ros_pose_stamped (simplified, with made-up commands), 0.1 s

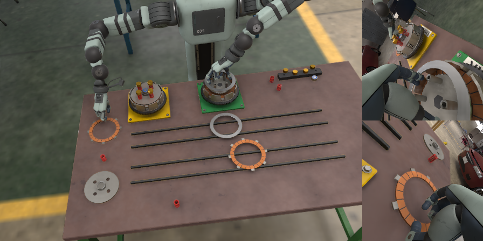R 420 -504 24, -1 0 -100, 97 -25 -1, 14, tips 14 21 90, 14 58 91, 5 36 63, -8 34 55. L 359 9 103, 11 0 -99, -6 100 -1, 81, tips 10 9 103, 18 -84 106, 3 -84 105, -8 -34 55. Base. Camera 1333 -166 1052, -63 -1 -78, 9 99 -9
right_pose: {position: {x: 0.4201, y: -0.5036, z: 0.0238}, orientation: {x: -0.792, y: -0.611, z: 0.002, w: 0.002}}
right_gripper: {position: 0.0137}
right_thumb: {thumb_x: 0.0139, thumb_y: 0.0212, thumb_z: 0.0902}
right_index: {index_x: 0.0143, index_y: 0.0585, index_z: 0.0912}
right_middle: {middle_x: 0.0053, middle_y: 0.0364, middle_z: 0.0627}
right_ring: {ring_x: -0.0081, ring_y: 0.0341, ring_z: 0.0552}
left_pose: {position: {x: 0.3590, y: 0.0088, z: 0.1028}, orientation: {x: -0.031, y: 0.998, z: -0.003, w: 0.057}}
left_gripper: {position: 0.0806}
left_thumb: {thumb_x: 0.0098, thumb_y: 0.0095, thumb_z: 0.1033}
left_index: {index_x: 0.0179, index_y: -0.0843, index_z: 0.1058}
left_middle: {middle_x: 0.0030, middle_y: -0.0842, middle_z: 0.1052}
left_ring: {ring_x: -0.0084, ring_y: -0.0338, ring_z: 0.0553}
base: {forward: 0.0000, left: 0.0000, turn_left: 0.000}

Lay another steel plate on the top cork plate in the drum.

right_pose: {position: {x: 0.4199, y: -0.5040, z: 0.0236}, orientation: {x: -0.792, y: -0.610, z: 0.002, w: 0.002}}
right_thumb: {thumb_x: 0.0139, thumb_y: 0.0212, thumb_z: 0.0903}
right_index: {index_x: 0.0143, index_y: 0.0586, index_z: 0.0912}
right_middle: {middle_x: 0.0060, middle_y: 0.0365, middle_z: 0.0622}
right_ring: {ring_x: -0.0081, ring_y: 0.0341, ring_z: 0.0553}
left_pose: {position: {x: 0.3590, y: 0.0078, z: 0.0983}, orientation: {x: -0.031, y: 0.998, z: -0.003, w: 0.061}}
left_thumb: {thumb_x: 0.0106, thumb_y: 0.0274, thumb_z: 0.0946}
left_index: {index_x: 0.0189, index_y: -0.0927, index_z: 0.1026}
left_middle: {middle_x: 0.0014, middle_y: -0.0952, middle_z: 0.1032}
left_ring: {ring_x: -0.0084, ring_y: -0.0339, ring_z: 0.0553}
base: {forward: 0.0001, left: -0.0001, turn_left: 0.000}
